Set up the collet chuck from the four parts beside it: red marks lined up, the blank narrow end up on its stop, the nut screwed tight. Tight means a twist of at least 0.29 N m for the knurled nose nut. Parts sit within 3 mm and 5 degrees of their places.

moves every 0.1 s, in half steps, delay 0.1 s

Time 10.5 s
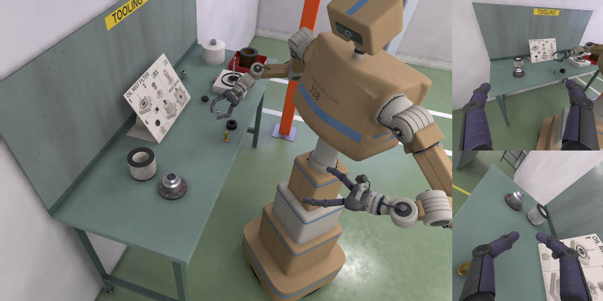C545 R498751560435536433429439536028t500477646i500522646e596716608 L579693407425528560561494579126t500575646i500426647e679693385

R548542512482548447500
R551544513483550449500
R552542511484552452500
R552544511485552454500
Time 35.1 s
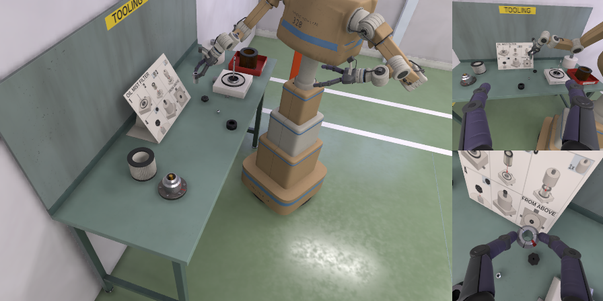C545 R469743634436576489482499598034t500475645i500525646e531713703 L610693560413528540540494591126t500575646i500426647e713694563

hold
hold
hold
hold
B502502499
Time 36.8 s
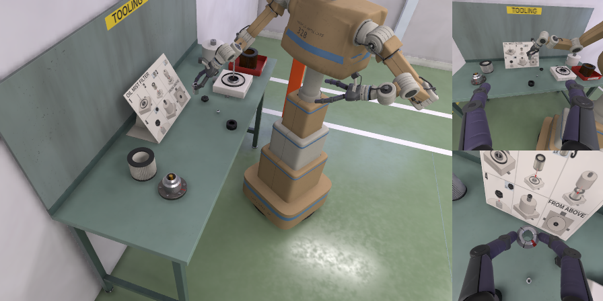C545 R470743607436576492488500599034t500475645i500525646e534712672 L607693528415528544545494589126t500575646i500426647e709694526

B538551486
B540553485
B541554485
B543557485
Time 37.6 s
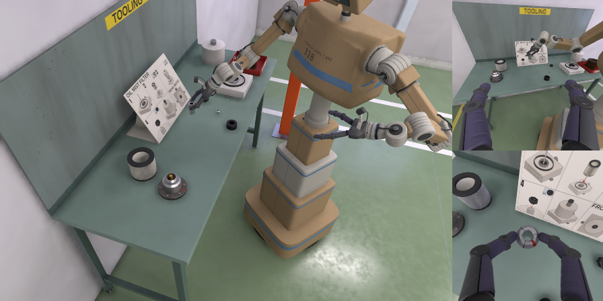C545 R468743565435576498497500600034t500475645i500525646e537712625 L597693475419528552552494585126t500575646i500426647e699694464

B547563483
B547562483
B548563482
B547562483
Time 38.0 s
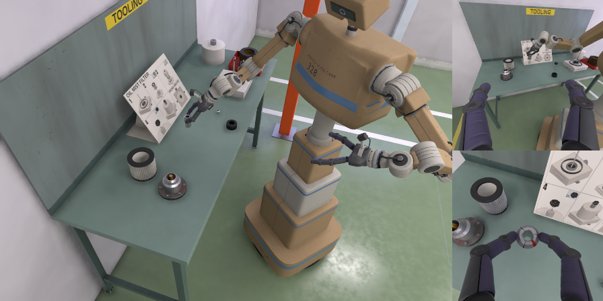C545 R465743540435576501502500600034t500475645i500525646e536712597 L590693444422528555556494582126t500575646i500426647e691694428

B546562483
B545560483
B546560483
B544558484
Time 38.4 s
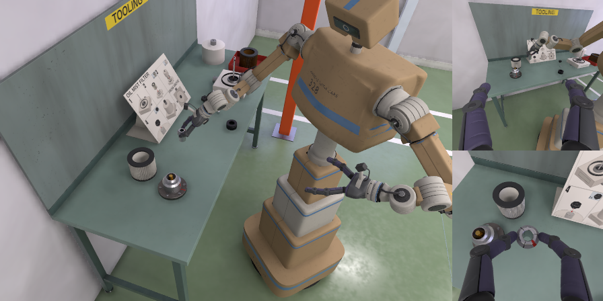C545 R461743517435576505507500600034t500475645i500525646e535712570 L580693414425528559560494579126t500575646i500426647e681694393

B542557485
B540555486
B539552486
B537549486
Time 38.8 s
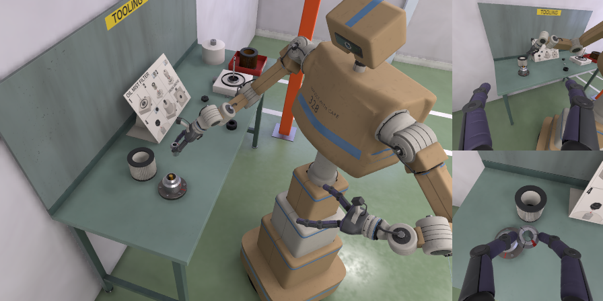C545 R456743494436576507511500599034t500475645i500525646e533712544 L571693386427528563564494577126t500575646i500426647e670694361

B535547487
B533544488
B531540489
B528538490
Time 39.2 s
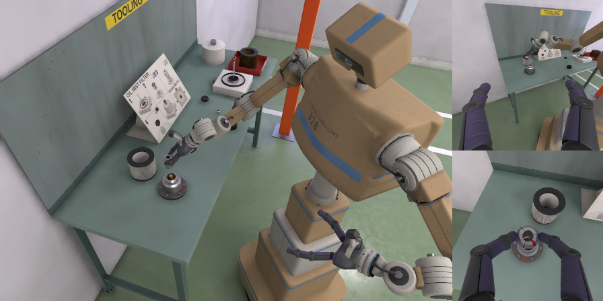C545 R451744476436576510515500599034t500475645i500525646e530712523 L562693364430528565567494574126t500575646i500426647e660694335

B524534491
B523531491
B520526493
B516522494
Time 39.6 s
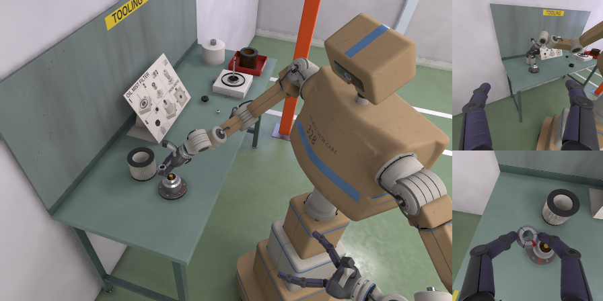C545 R447743463436576512518500598034t500475645i500525646e527712508 L555693348432528567569494572126t500575646i500426647e652694317

B513518495
B511514496
B507510497
B504506498
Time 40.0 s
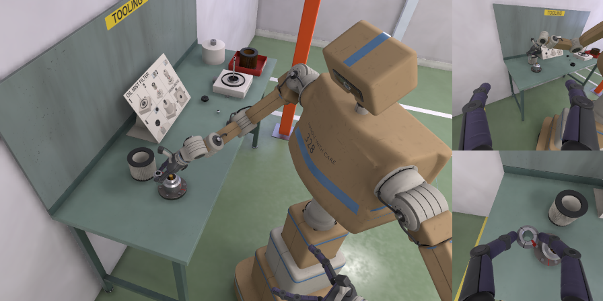C545 R445743456436576513519500598034t500475645i500525646e525712500 L551693340433528568570494571126t500575646i500426647e648694306

hold
hold
hold
hold
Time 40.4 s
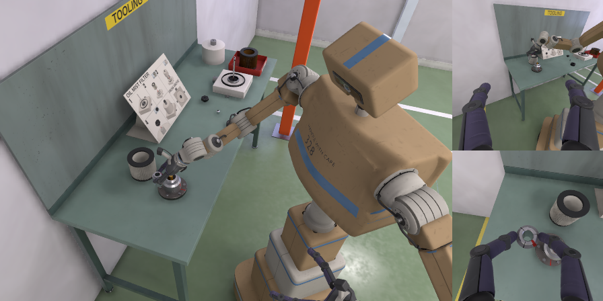C545 R444743455436576513520500598034t500475645i500525646e525712498 L550693338433528569570494571126t500575646i500426647e647694304

hold
R508496510500512500500
R515498520500526500500
R523502529500542500500
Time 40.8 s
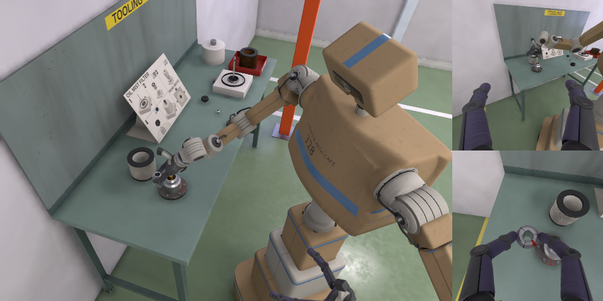C545 R445743455437576514522500597034t500475645i500525646e524712498 L550693338433528569570494571126t500575646i500426647e647694304

R527506534500552500500
R530516540500560500500
R531524539500562500500
R531530539500560500500e487484453
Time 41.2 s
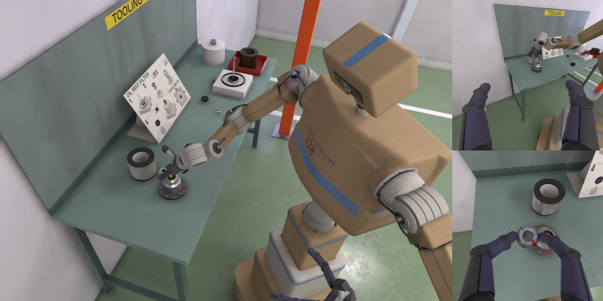C545 R450746463445576535554500584034t500475645i500525646e519707497 L550693338433528569570494571126t500575646i500426647e647694304

R527532534500554500500e494490448
R520526526500540500500e500494454
R517520519500528500500e503498462
R509506511500514500500
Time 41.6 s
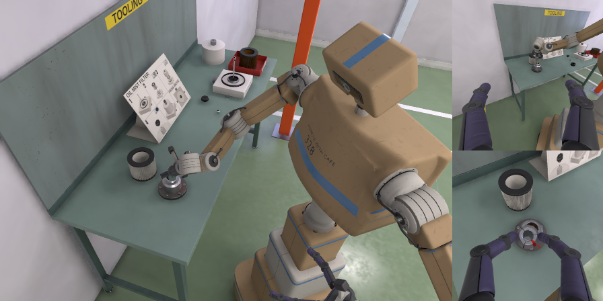C545 R455753470462576553581500558034t500475645i500525646e518705489 L550693338433528569570494571126t500575646i500426647e647694304

R505500507
hold
hold
hold
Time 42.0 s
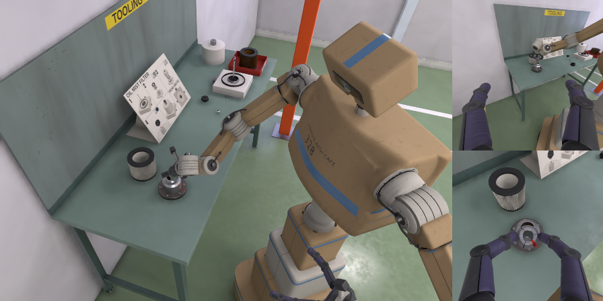C545 R456754471466576555585500553034t500475645i500525646e518704487 L550693338433528569570494571126t500575646i500426647e647694304

R492502518i500461481
R483508533
R479514543e508508494
R481516538e509508485
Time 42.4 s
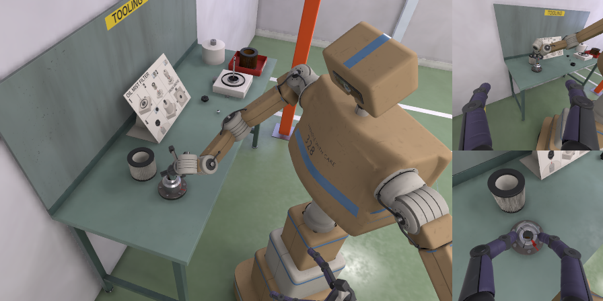C545 R454755474466576555585500553034t500475645i500525646e518705487 L550693338433528569570494571126t500575646i500426647e647694304

R488516524
R496520510
R501526502
R503534503
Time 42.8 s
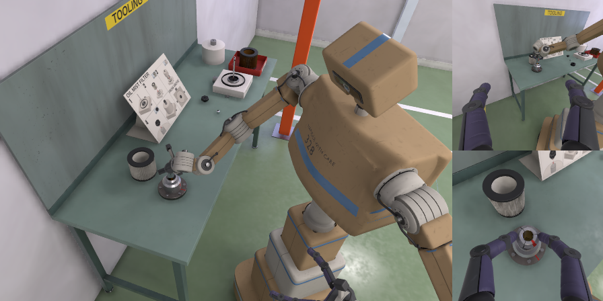C545 R451760479466576555585500553034t500475645i500525646e520707485 L550693338433528569570494571126t500575646i500426647e647694304

R505536502
R503534503
R503530501
R503524501
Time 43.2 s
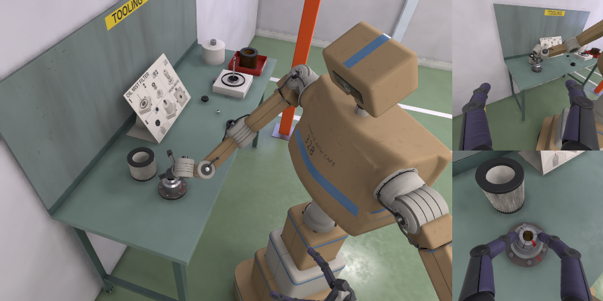C545 R451768479466576555585500553034t500475645i500525646e523709481 L550693338433528569570494571126t500575646i500426647e647694304

R503512501
hold
hold
hold
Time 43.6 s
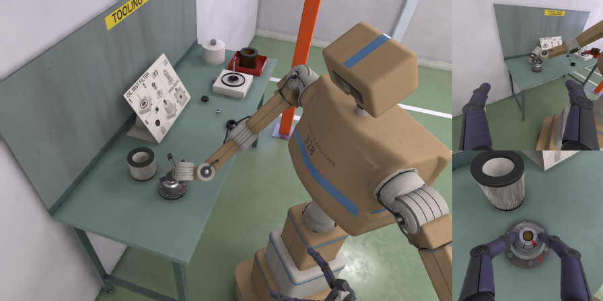C545 R451772479466576555585500553034t500475645i500525646e524709479 L550693338433528569570494571126t500575646i500426647e647694304

R502496504t500514496i500479493
Rt500501500i500499500
R503494503t500498500i500502500e500496489
R503488503t500496500i500504500e500494489
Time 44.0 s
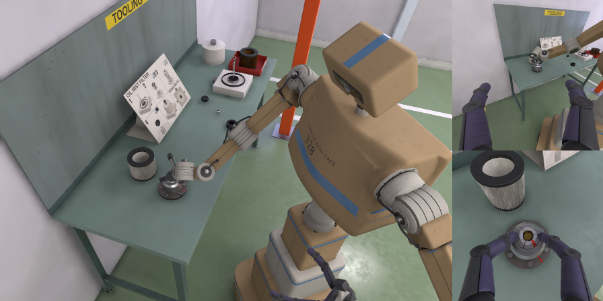C545 R451772479466576555585500553035t500474646i500526646e524709479 L550693338433528569570494571126t500575646i500426647e647694304

R502472504t500493500i500507500e494494500
R502456510t500492500i500507500
R505454539t500495500i500505500
R509464574
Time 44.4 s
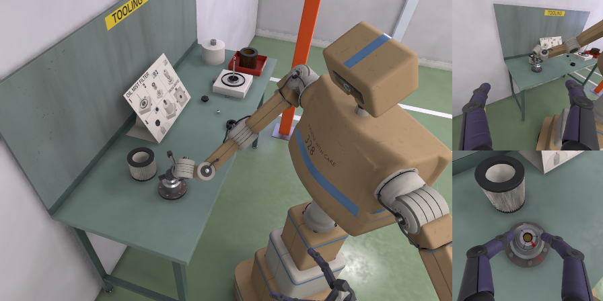C545 R451767479465576555585500553048t500467646i500532647e523709480 L550693338433528569570494571126t500575646i500426647e647694304

R513482603
R516496615
R517502619502502499500
R520506615
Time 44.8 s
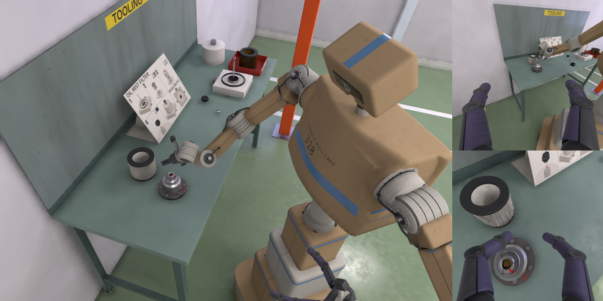C545 R453763497465576555585501553052t500465646i500534646e524711499 L550693338433528569570494571126t500575646i500426647e647694304

R523510616503504501500
R526514613503504501500
R531516615505506502500
R534518612e557520548
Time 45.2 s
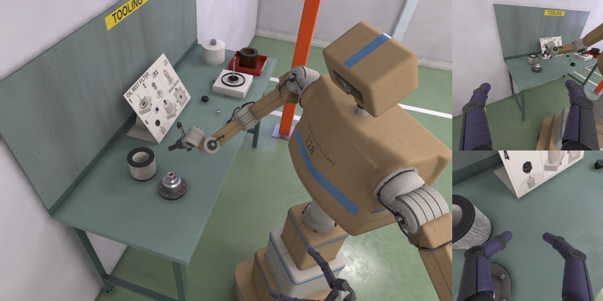C545 R458765521466576556586500552052t500465646i500534646e532715513 L550693338433528569570494571126t500575646i500426647e647694304

R536520611503504503500e563522541
R538522607503506503500e563522530
R543522608
R545522603503504503500
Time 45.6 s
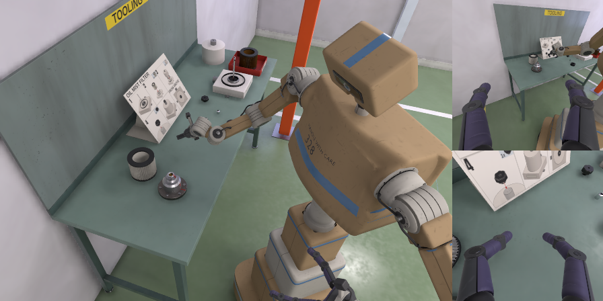C545 R465769544467574559588500548052t500465646i500534646e545720522 L550693338433528569570494571126t500575646i500426647e646694304

R550524603503504503500
R553524601505504502500
R556522598e556506515
R560522596503500503500e556504515
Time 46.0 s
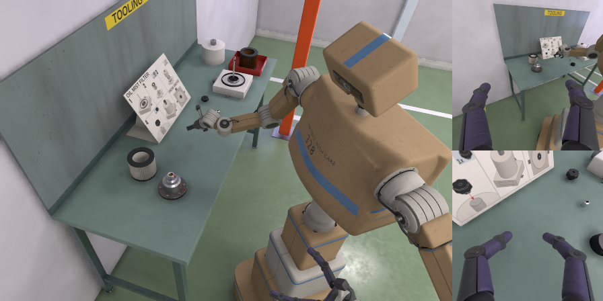C545 R475774565468572562589500546052t500465646i500534646e557723525 L550693338433528569570494571126t500575646i500426647e646694304

R562518596503498503500e556502514
R569518597e553500513
R572516594503496501500e552496515
R572514589503494501500e548492517
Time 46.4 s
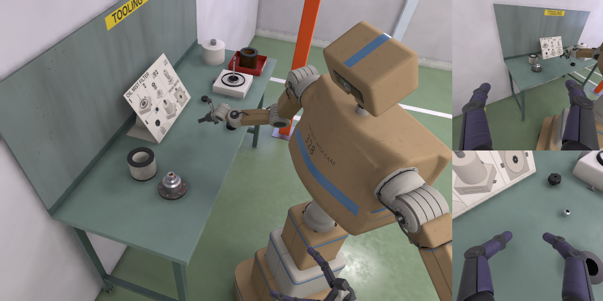C545 R487779586468571563589500546052t500465646i500534646e568723528 L550693338433528569570494571126t500575646i500426647e646694304

R569512582501494502500e543490519
R563510573501494502500e535488522
R550506557501494502500
R536502539
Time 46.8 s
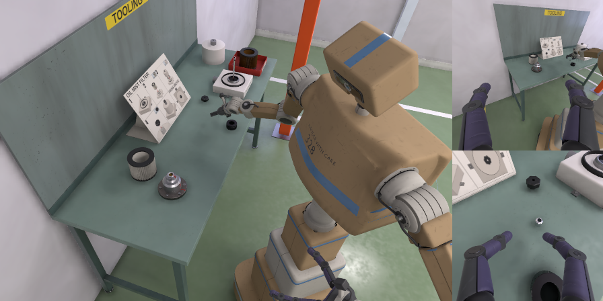C545 R501782603464570562587500550052t500465646i500534646e577721532 L550693338433528569570494571126t500575646i500426647e646694304

R519500520
hold
hold
R500498500
R499500503
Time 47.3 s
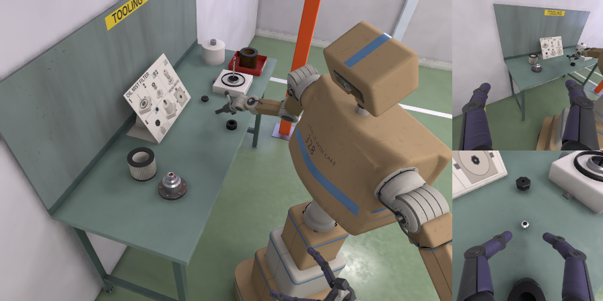C545 R506783608463569562586500551052t500465646i500534646e579720534 L550693338433528569570494571126t500575646i500426647e646694304

R491506510
R482512518
R478520524
R479524526
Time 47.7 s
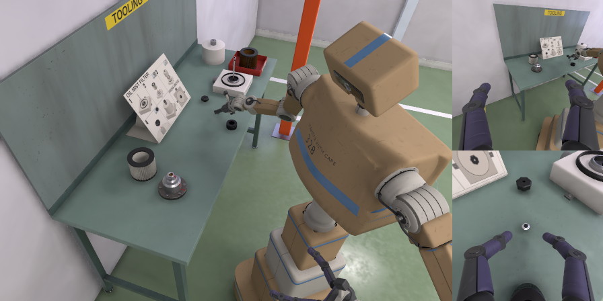C545 R504784610463569562586500551052t500465646i500534646e575720535 L550693338433528569570494571126t500575646i500426647e646694304

R484522524
R489518520
R496508512
hold
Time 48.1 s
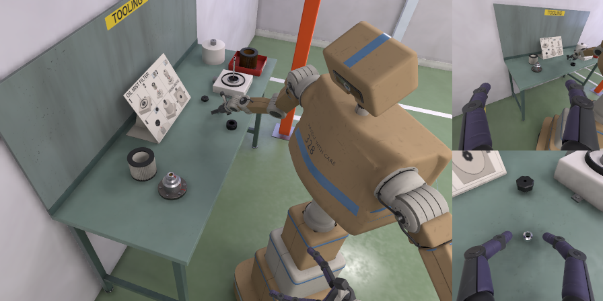C545 R500789615463569562586500551052t500465646i500534646e565718537 L550693339433528569570494571126t500575646i500426647e646694304

hold
hold
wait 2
R502498499
R501498497
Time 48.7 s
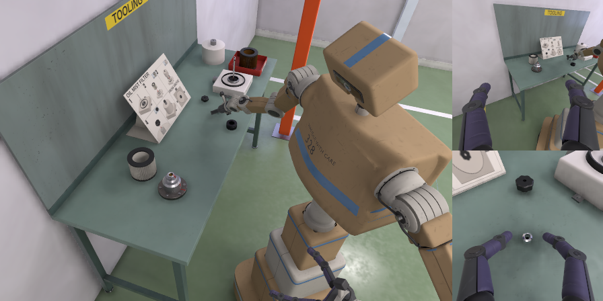C545 R500790615463569562586500551052t500465646i500534646e564717537 L550693338433528569570494571126t500575646i500426647e646694304

hold
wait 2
Rt500505500i500495500
hold
hold
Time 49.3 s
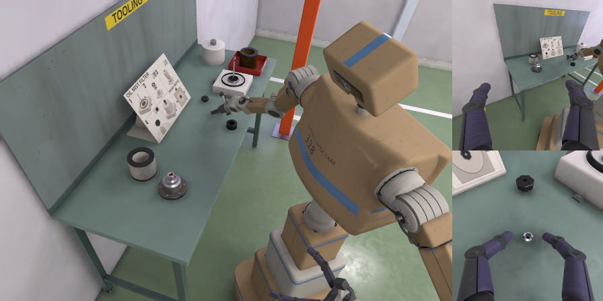C545 R499790615463569562586500551049t500467646i500533647e565717537 L550693338433528569570494571126t500575646i500426647e646694304

Rt500504500i500495500
Rt500504500i500495500
Rt500504500i500495500
Rt500504500i500495500
Rt500504500i500495500
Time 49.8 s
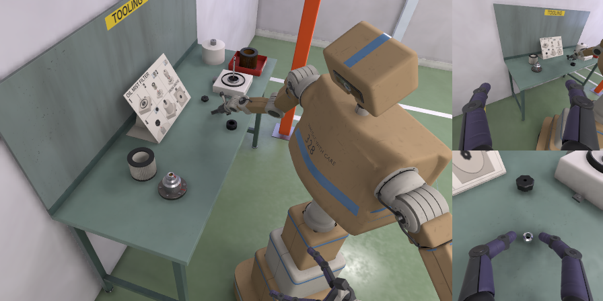C545 R499790615463569562586500551037t500473646i500526647e565717537 L550693338433528569570494571126t500575646i500426647e646694304

Rt500504500i500495500
Rt500504500i500495500
Rt500504500i500495500
Rt500504500i500495500
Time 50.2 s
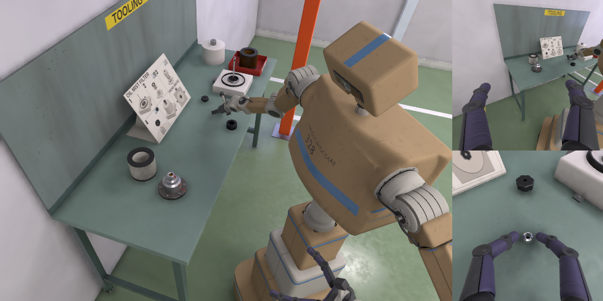C545 R499790615463569562586500551026t500478646i500521646e565717537 L550693338433528569570494571126t500575646i500426647e646694304

Rt500504500i500495500
Rt500504500i500495500
Rt500504500i500495500
Rt500504500i500495500
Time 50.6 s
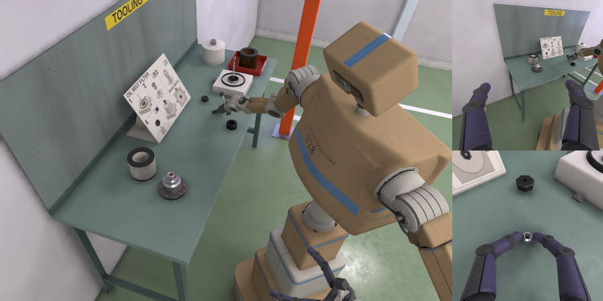C545 R499790615463569562586500551016t500483646i500515647e565717537 L550693338433528569570494571126t500575646i500426647e646694304

Rt500502499i500495498
Rt500509496i500484493
Rt500516492i500475486
Rt500519491i500473485
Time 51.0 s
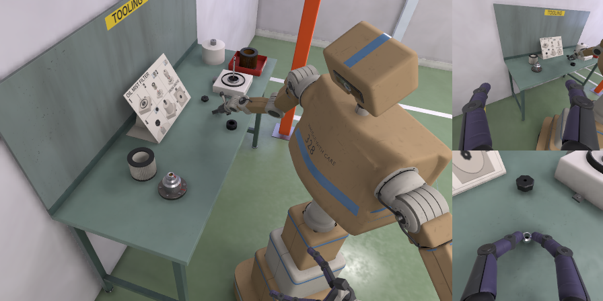C545 R500790615463569562586500551013t500484646i500513647e565717537 L550693338433528569570494571126t500575646i500426647e646694304

Ri500474486
hold
R502486499
R502464499
R498446484500494500500
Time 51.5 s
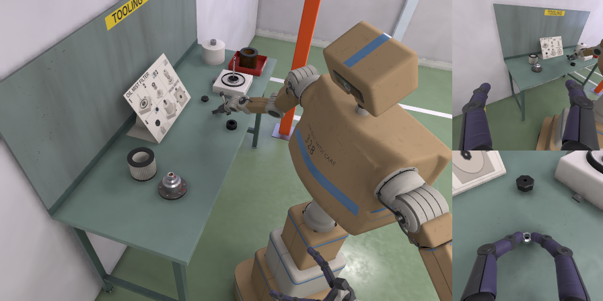C545 R499789615463569562586500551011t500485645i500512646e565717537 L550693339433528569570494571126t500575646i500426647e646694304

R491434458500486500500e560504499
R485438433500478500500
R476446412500470500500
R472456401500468500500
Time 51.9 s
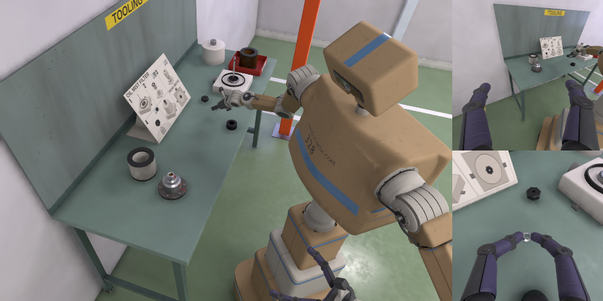C545 R497777607458570559581500558011t500485645i500512646e576719536 L550693339433528569570494571126t500575646i500426647e646694304

R471460399501466502500e539506484
R473464399499466503500e534502488
R472466397498466501500e524502490
R469468396500466500500e515504489
